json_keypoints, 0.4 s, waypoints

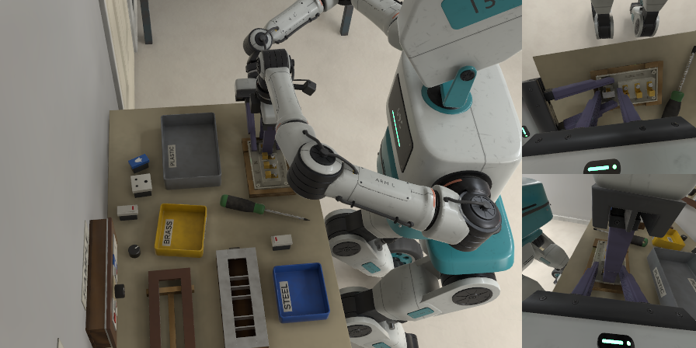R 408 -113 29, -9 85 -51, 99 11 0, 50. L 409 -114 42, 0 0 -100, -11 99 0, 38. Base. Camera 510 872 1243, -6 -59 -80, -100 2 5
{"right": {"points": [418.9, -215.3, 90.6, 373.0, -116.7, 29.0, 442.4, -109.0, 29.2]}, "left": {"points": [408.7, -114.3, 161.7, 406.1, -84.8, 41.8, 412.2, -142.8, 41.6]}, "base": [0.0, 0.0, 0.000]}

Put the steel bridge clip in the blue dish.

{"right": {"points": [418.3, -215.2, 84.1, 372.1, -118.0, 20.6, 441.5, -110.1, 20.6]}, "left": {"points": [410.2, -114.4, 162.0, 408.5, -103.9, 42.0, 410.6, -124.1, 41.9]}, "base": [-0.1, 0.0, 0.000]}
